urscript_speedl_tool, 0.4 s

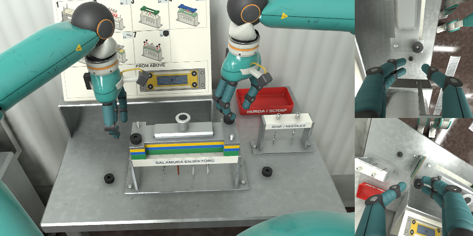R 113 474 560, 0 100 -1, -86 -1 -51, 31, tips 0 -25 145, 12 24 146, -12 24 146. L -156 472 517, 0 100 0, 1 0 -100, 31, tips 0 25 145, 12 -24 147, -12 -24 146. Base. Camera 692, -3 66 75, 100 5 0

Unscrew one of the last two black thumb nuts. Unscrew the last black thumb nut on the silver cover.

speedl(in_tool([-0.023, 0.023, 0.002, 0.00, 0.00, 0.43]), a=5) # right
rq_move(192) # right
set_thumb([0.000, 0.000, 0.000]) # right
set_index([0.000, 0.000, 0.000]) # right
set_middle([0.000, 0.000, 0.000]) # right
speedl(in_tool([0.078, 0.013, 0.005, 0.01, -0.01, 1.25]), a=5) # left
rq_move(191) # left
set_thumb([0.000, 0.000, 0.000]) # left
set_index([0.000, 0.000, 0.000]) # left
set_middle([0.000, 0.000, 0.000]) # left
set_base([0.000, 0.000, 0.000])
